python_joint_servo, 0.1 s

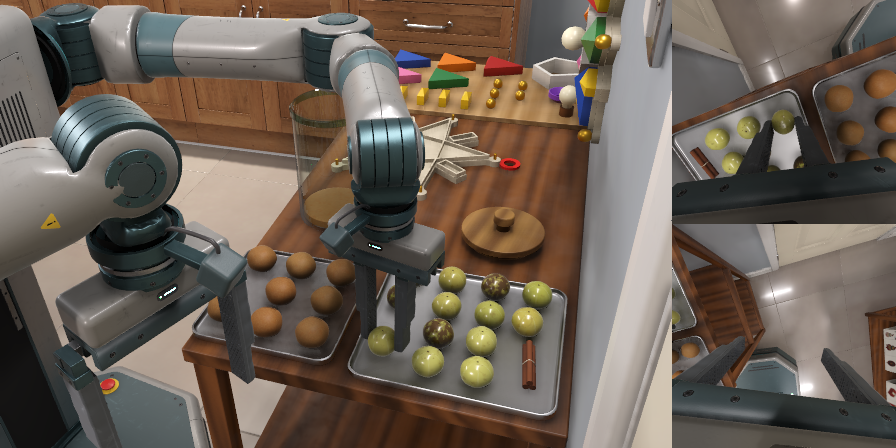R joints 102 40 -86 100 101 -100 76, 605 -221 166, 0 0 -100, -27 -96 0, 128. L joints 90 18 -88 80 90 -92 -35, 681 64 40, -1 0 -100, -99 10 1, 36. Torso joints 573. Base. Camera 925 -511 636, -39 73 -56, 90 44 -5
right.servo_j([1.782, 0.706, -1.502, 1.740, 1.761, -1.744, 1.334])
right.gripper.move(0.128)
left.servo_j([1.571, 0.320, -1.531, 1.390, 1.567, -1.612, -0.603])
left.gripper.move(0.036)
torso.move(0.573)
base.move(0.000, 0.000, 0.000)

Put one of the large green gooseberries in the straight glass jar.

right.servo_j([1.782, 0.706, -1.501, 1.741, 1.761, -1.744, 1.336])
left.servo_j([1.637, 0.356, -1.486, 1.436, 1.621, -1.684, -0.688])
left.gripper.move(0.033)
